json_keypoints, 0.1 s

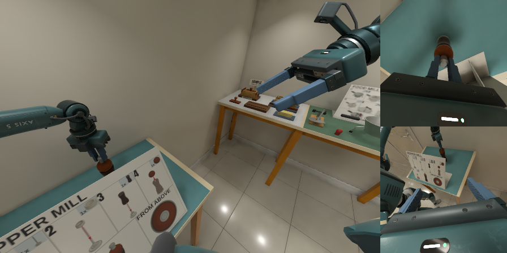R 362 -241 475, 22 76 -61, 94 -33 -7, 110. L 518 282 190, 0 0 -100, -10 -100 0, 21. Base. Camera 116 -15 579, 82 -13 -56, -16 -99 0
{"right": {"points": [335.3, -332.4, 548.6, 300.5, -220.0, 479.6, 423.1, -262.4, 471.0]}, "left": {"points": [518.2, 282.2, 310.0, 516.5, 262.1, 189.9, 520.4, 302.6, 190.0]}, "base": [0.0, 0.0, 0.000]}

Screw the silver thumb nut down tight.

{"right": {"points": [336.1, -332.2, 548.6, 301.2, -219.8, 479.5, 423.8, -262.2, 470.8]}, "left": {"points": [518.2, 282.4, 304.0, 512.9, 274.0, 183.9, 523.9, 290.7, 184.0]}, "base": [-0.2, 0.1, 0.000]}
